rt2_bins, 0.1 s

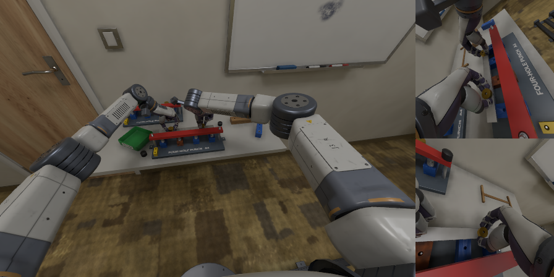R 715 -77 55, 0 0 -100, 88 -47 0, 23, tips 15 28 124, 24 66 125, 6 66 125, -9 40 65, -21 39 59. L 716 82 54, 0 0 -100, -27 96 0, 23, tips 15 -27 124, 24 -65 125, 6 -66 125, -10 -40 66, -22 -39 59. Base. Head -9 44. Camera 132 -13 516, 71 -12 -69, -16 -99 0

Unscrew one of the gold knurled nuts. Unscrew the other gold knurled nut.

0 128 128 128 128 128 128 243 129 136 124 127 125 126 128 124 126 128 128 128 128 128 128 128 128 128 128 128 128 243 129 120 125 127 132 127 128 132 126 128 128 128 128 128 128 128 128 128 128 128
